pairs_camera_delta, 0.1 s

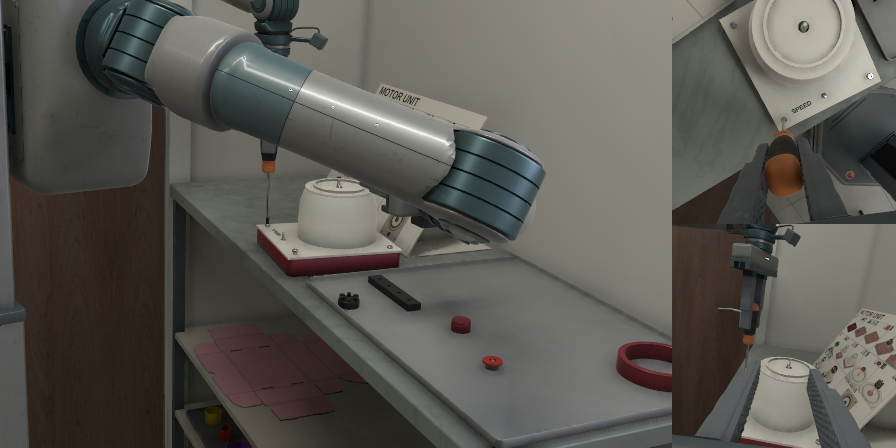R 76 -74 1519, -42 -23 88, 91 -7 42, 50. L -124 -147 1733, -6 96 28, 3 28 -96, 29. Base. Camera 554, 5 -96 -28

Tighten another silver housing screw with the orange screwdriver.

R: position x=+0 y=+0 z=+0 | L: position x=+0 y=-2 z=+1 rotation rx=-1.2 ry=+21.5 rz=+6.5 grip=-10 | base forward=+0 left=+0 turn_left=+0.0
